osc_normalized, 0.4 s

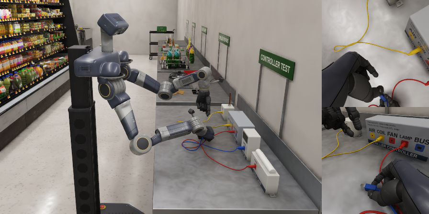R 550 -7 15, -19 63 -76, 93 37 7, 1, tips 16 35 125, 16 59 126, 7 44 67, -10 40 59, -21 39 54. L 593 86 126, 13 -54 -83, 8 -83 55, 11, tips 15 -28 125, 15 -65 126, 7 -44 74, -10 -41 66, -21 -39 60. Base. Camera 306 -1646 706, 1 95 -30, 100 0 1

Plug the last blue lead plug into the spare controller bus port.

[0.008, -0.004, 0.209, -0.041, 0.034, -0.075, 1.00, 0.000, 0.000, 0.000, 0.000, 0.000, 0.000, 0.001, 0.001, -0.019, 0.001, 0.002, -0.010, -0.004, 0.008, -0.014, 0.000, 0.000, 0.000, 0.000, 0.000, 0.000, 0.76, 0.000, 0.000, 0.000, 0.000, 0.000, 0.000, 0.000, 0.000, 0.000, 0.000, 0.000, 0.000, 0.000, 0.000, 0.000, 0.000, 0.000, 0.000]
